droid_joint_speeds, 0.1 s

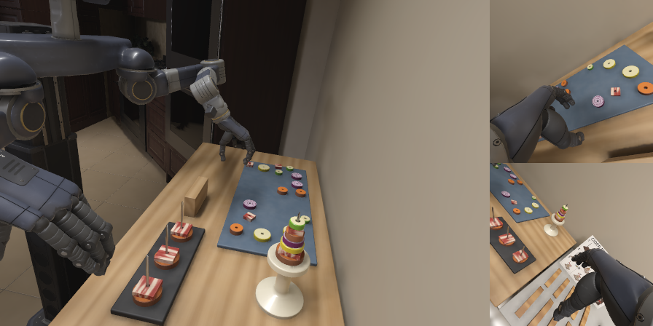R joints 76 82 -42 82 91 -102 -24, 442 -433 273, -1 1 -100, 88 48 0, 96, tips 15 -12 123, 21 106 124, 4 106 125, -13 107 122, -28 104 102. L joints 53 100 -86 119 64 -87 89, 455 200 156, 0 0 -100, -93 -36 1, 57, tips 15 -11 124, 24 -83 125, 7 -83 125, -10 -40 66, -21 -39 59. Torso joints 583. Base. Camera 717 -625 542, -24 88 -42, 94 32 12

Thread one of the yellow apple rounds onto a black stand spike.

[-0.02, 0.07, 0.03, -0.05, 0.03, -0.03, 0.02, 0.00, 0.000, 0.000, 0.000, 0.000, 0.000, 0.000, 0.000, 0.000, 0.000, 0.000, 0.000, 0.000, 0.000, 0.000, 0.000, 0.67, -0.04, -0.04, -0.20, 0.02, 0.35, -0.52, 0.41, 0.000, 0.000, 0.000, 0.000, 0.000, 0.000, 0.000, 0.000, 0.000, 0.000, 0.000, 0.000, 0.000, 0.000, 0.000, -0.026, 0.000, 0.000, 0.00]
